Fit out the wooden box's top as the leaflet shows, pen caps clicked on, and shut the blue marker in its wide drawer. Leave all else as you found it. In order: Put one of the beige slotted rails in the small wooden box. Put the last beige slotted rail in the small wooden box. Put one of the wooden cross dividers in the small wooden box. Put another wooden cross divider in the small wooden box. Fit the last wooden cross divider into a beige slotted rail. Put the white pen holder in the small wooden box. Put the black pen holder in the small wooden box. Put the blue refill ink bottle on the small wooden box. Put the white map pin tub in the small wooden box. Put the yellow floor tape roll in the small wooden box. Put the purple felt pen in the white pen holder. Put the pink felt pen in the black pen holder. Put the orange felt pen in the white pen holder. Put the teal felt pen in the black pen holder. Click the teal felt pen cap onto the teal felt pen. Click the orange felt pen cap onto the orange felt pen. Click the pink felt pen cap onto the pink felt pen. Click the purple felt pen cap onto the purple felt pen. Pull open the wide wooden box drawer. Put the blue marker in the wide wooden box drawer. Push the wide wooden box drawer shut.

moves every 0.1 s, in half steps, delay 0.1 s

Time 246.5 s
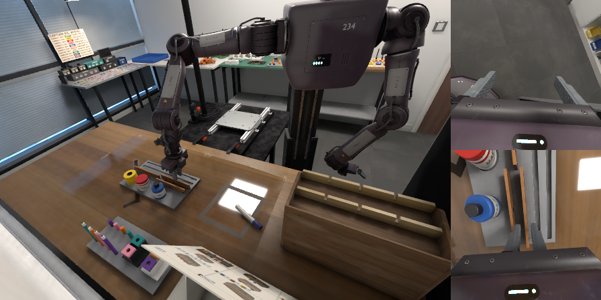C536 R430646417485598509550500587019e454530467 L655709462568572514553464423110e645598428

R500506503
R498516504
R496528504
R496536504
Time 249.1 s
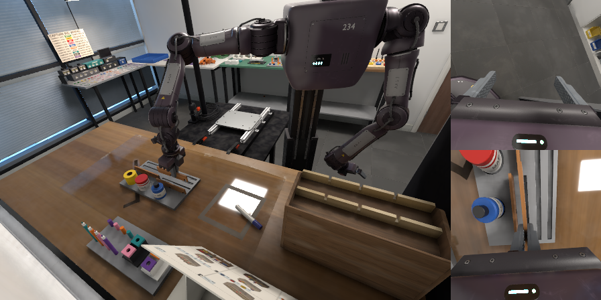C536 R428641416485599507546500589005e454529469 L655709462568572514553464423110e645599428

R525454405500468497500
R533462403500470497500
R540466407500472497500
R550468412499472499500
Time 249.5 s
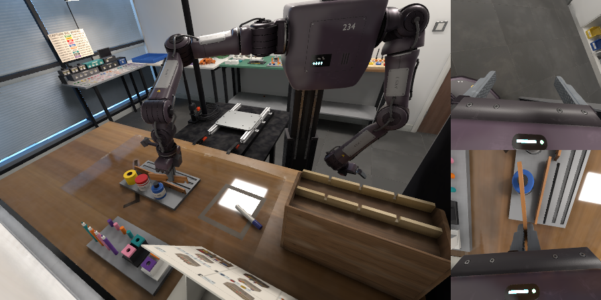C536 R433630396486599504524499597005e453529459 L655709462568572514553464423110e645598428

R558468415499470499500
R566468421500470500500
R572468424499472499500
R577470430499474499500e514488438
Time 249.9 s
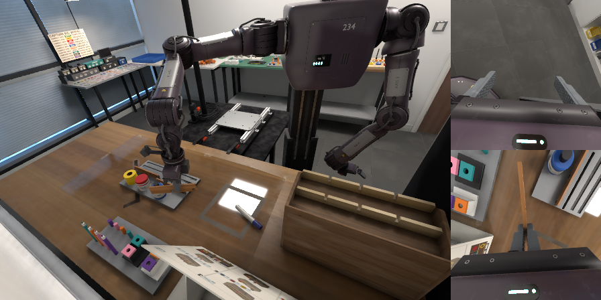C536 R445624377487599501501499600005e455528445 L655709462568572514553464423110e645599428

R583470436499474499500e518484443
R586468443500474500500
R590468451500474500500
R594470455497476500500
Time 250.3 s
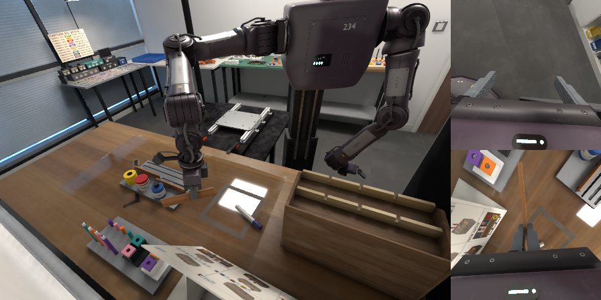C536 R462617362488599498481500598005e459526432 L655709462568572514553464423110e645598428

R597470461497476500500e530474446
R598468465500476500500e534462445
R599468470500476500500e538462447
R602472475500478500500e544458447
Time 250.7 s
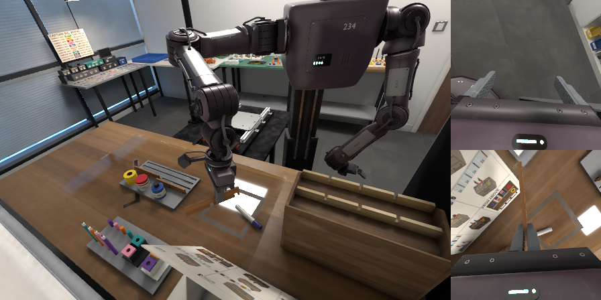C536 R483611352488599495463501593005e465520421 L655709462568572514553464423110e644598428

R603470477499478501500e548458449
R603472483499478501500e548466454
R604474487500480500500e553466455
R605474488499480499500e559468455
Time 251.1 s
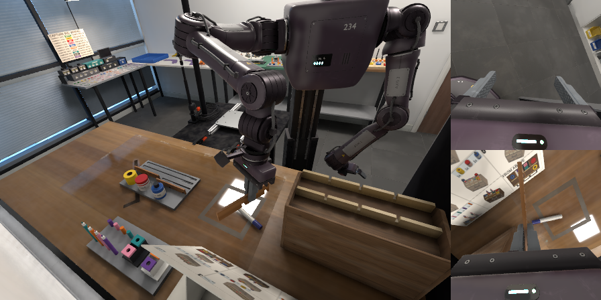C536 R505605347489599492447501585005e475512410 L655709462568572514553464423110e645599428

R605474491499480501500
R605476494499480501500e566476459
R606478495500482500500e571472463
R606480498499482501500e573482464
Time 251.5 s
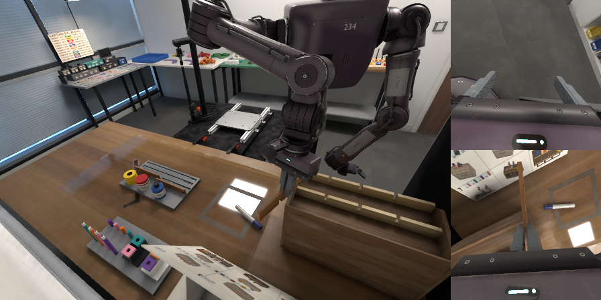C536 R526600345489599490436501577005e488505402 L655709462568572514553464423110e645598428

R608482500499480501500e572490467
R606488501497482500500e575494470
R606492501497482500500
R606496501499480501500
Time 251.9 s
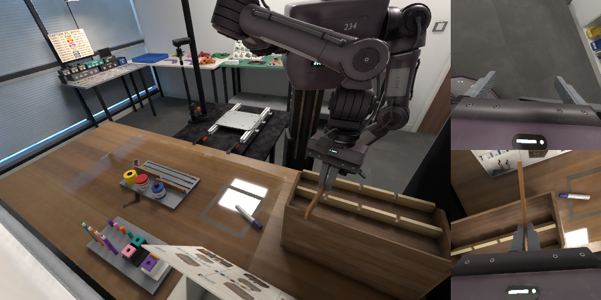C536 R552596344490599488425501566005e504502395 L655709462568572514553464423110e644598428

R603502498499482501500
R595514495499482501500
R582522493499484501500
R554522491499488501500
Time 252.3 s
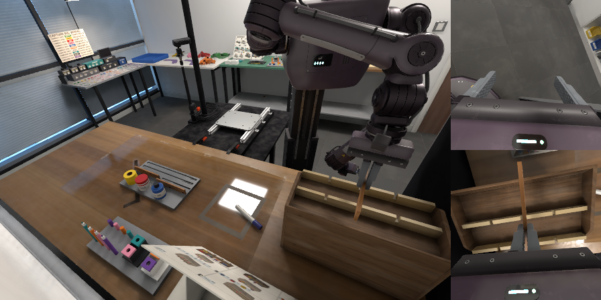C536 R575597343491599486416500554005e523504390 L655709462568572514553464423110e644598428

R527518494499494499500
R509508498499498499500
hold
hold
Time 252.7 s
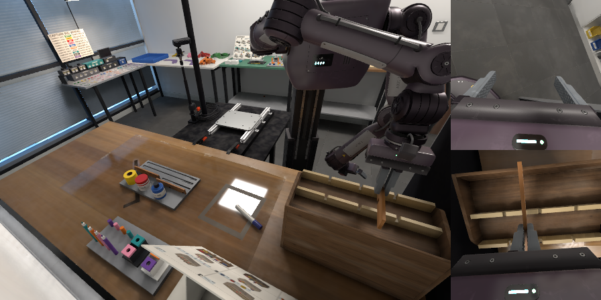C536 R584601341491598485413500549005e531507389 L655709462568572514553464423110e644598428

hold
hold
hold
R496500504
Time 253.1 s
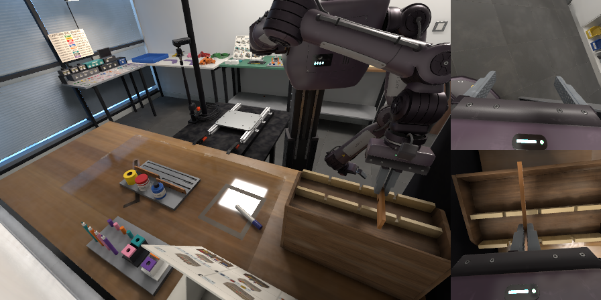C536 R584601341491598484413500549005e531507389 L655709462568572514553464423110e644598428

hold
hold
R497498503
hold
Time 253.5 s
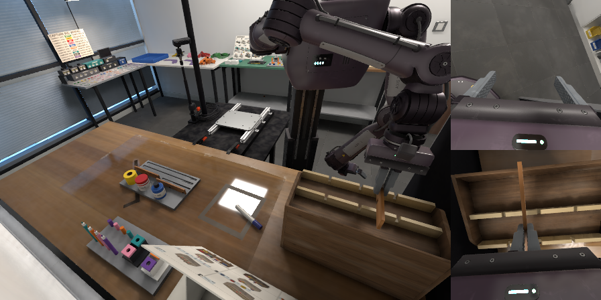C536 R583601341491598485413500549005e530507389 L655709462568572514553464423110e644598428

hold
R504500499
R512500495
R522504491
R530506486
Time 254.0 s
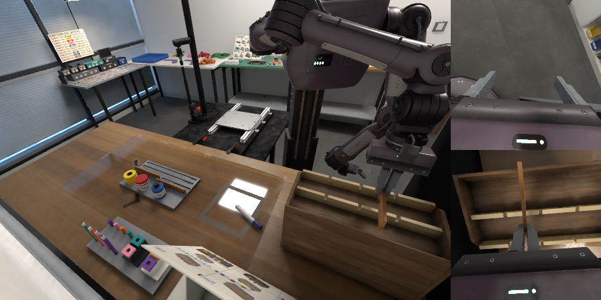C536 R585602340491598485413500549005e532508389 L655709462568572514553464423110e645598428

R533508483500498500500
R532508485
R525512489
R515514492
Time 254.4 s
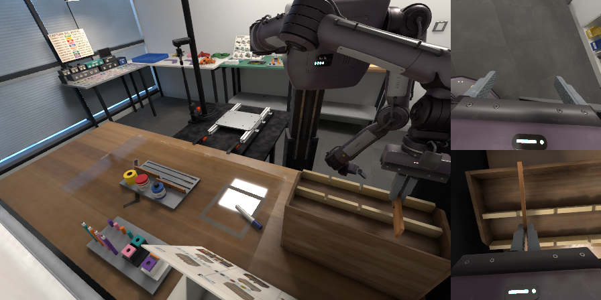C536 R592604336491598485413500549005e541511389 L655709462568572514553464423110e644598428

R504512499
R500510503
hold
hold
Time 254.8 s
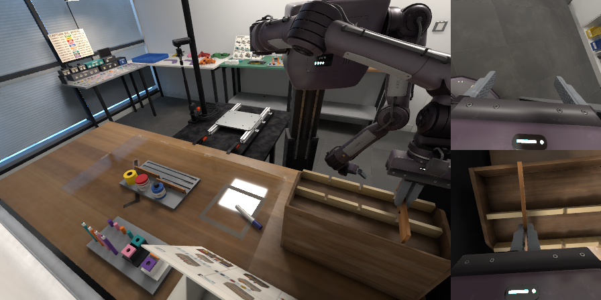C536 R594607335491598485413500549005e545514389 L655709462568572514553464423110e644598428

hold
R497498503
R497500503
R497504503
R497508503
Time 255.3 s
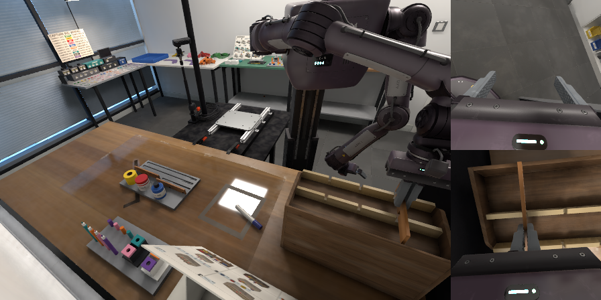C536 R594607335491598485413500549005e545514389 L655709462568572514553464423110e644598428

R497508503
R497510503
R497510503
R498510504
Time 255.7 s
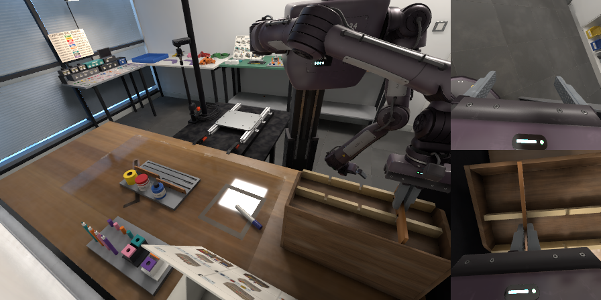C536 R594610335491598485413500549005e545515389 L655709462568572514553464423110e644598428

R497510503
R497510503
R497508503
R497508503
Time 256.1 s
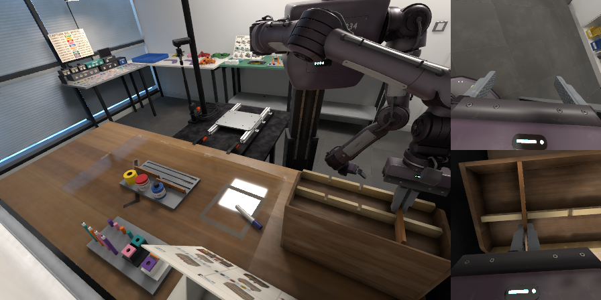C536 R594612335491598485413500549005e545517389 L655709462568572514553464423110e644598428

R498510504
R498510504
R498506504
hold
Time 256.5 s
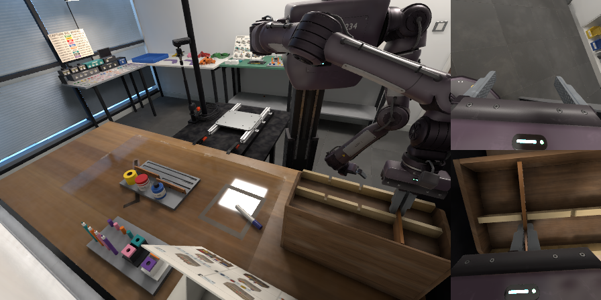C536 R594615335491598485413500549005e546518388 L655709462568572514553464423110e644598428

hold
R497500503500500500511
hold
hold
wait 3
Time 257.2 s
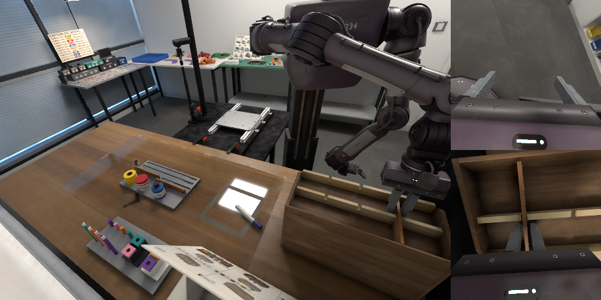C536 R594615335491598485413500549016e546519388 L655709462568572514553464423110e644598428

R498490504
R500478506e503484503
R501458510
R502434514500502500500
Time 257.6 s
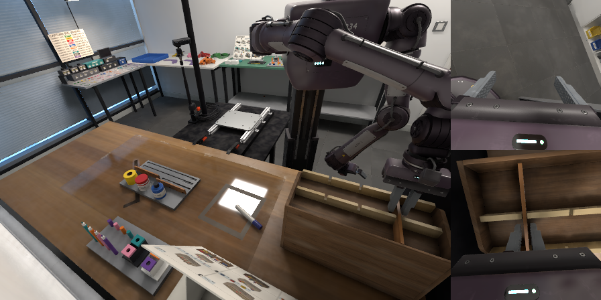C536 R594612335491598485413500549016e546517389 L655709462568572514553464423110e645598428

R484424518500510497503
R451432520500522494500
R418452520500530494500e419454503
R400478520500528494500e410460508
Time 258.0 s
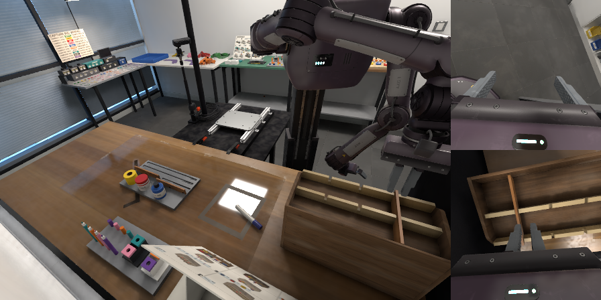C536 R588597339492599485419502558016e537508389 L655709462568572514553464423110e645598428

R394496523502526496503
R394506523502524496500
R397510523502524496500
R397514526502522496500
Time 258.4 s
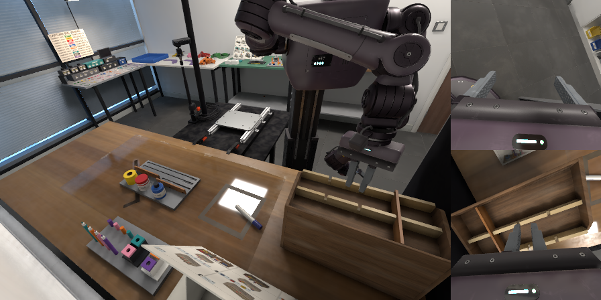C536 R565597343493599487432505573019e516502391 L655709462568572514553464423110e645598428

R398516527502522496500e411506529
R399518529500522497500e419506533
R401518530500520497500e422510539
R399520532503520497500e426514543
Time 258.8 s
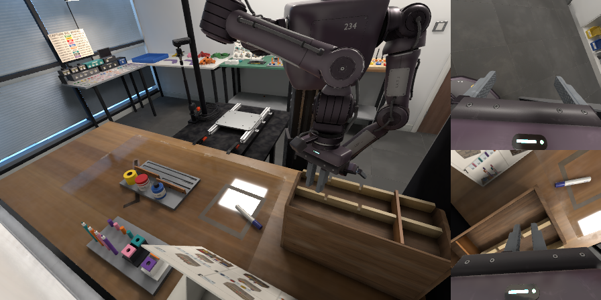C536 R542601349494599489446506584019e495503398 L655709462568572514553464423110e644598428

R402522532503520497500e425526546
R403522533500522497500e428526552
R403522536500522497500
R405522538501520499500
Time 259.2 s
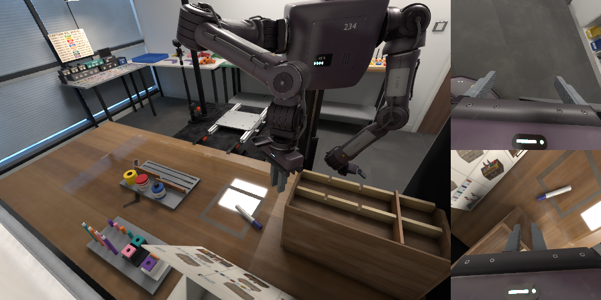C536 R520606355495599491460507592019e478508409 L655709462568572514553464423110e645598428

R406522539501520499500
R407524541501520499500
R407524541500520497500
R407524543500522497500
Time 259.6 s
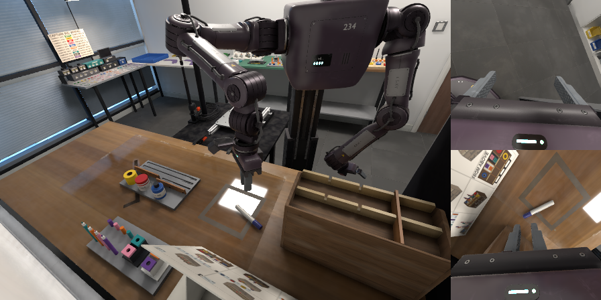C536 R499611364496600492475506597019e465513424 L655709462568572514553464423110e645598428

R410524546501522499500
R411524548501520499500
R411524548501520499500
R413524549501522499500
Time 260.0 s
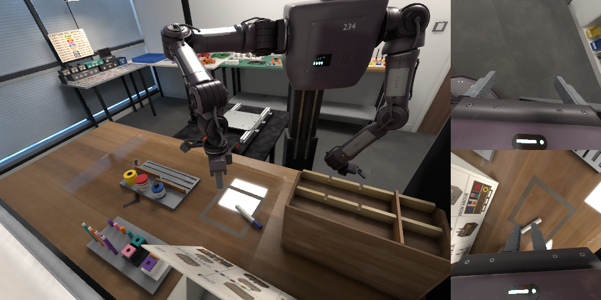C536 R478617374497600494491506599019e457519440 L655709462568572514553464423110e645598428

R415524552501522499500
R415526555501522499500
R415526555501522499500
R416526557501522499500
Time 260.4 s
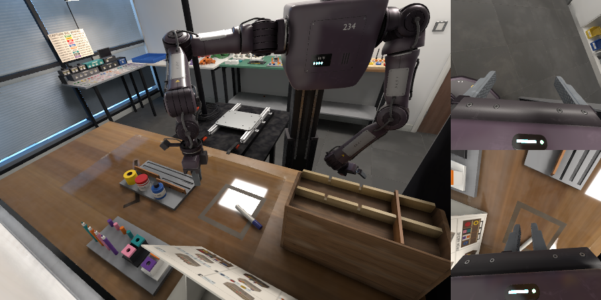C536 R458623385498600495508505600019e454525455 L655709462568572514553464423110e645598428

R419528560501524499500
R422530560501524499500
R426530561501524499500
R426534564503526500500
